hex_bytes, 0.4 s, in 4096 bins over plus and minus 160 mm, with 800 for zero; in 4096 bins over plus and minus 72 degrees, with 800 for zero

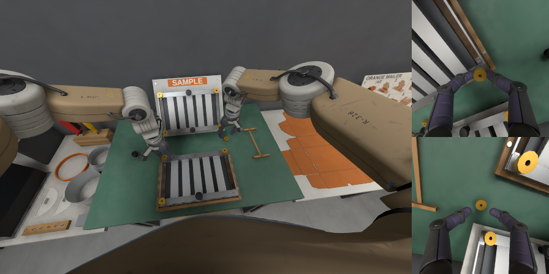R 110 559 421, 0 100 0, -92 0 -39, 34, tips 0 -25 146, 0 25 146. L -186 552 289, 0 100 1, -93 0 38, 18, tips 0 17 145, 0 -18 146. Base. Camera 607, 0 81 59, 100 0 0

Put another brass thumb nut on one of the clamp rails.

80B8148A5800800800BB68008008008008008008007FF7F6800800800D0D8009688998005FA90D800800800
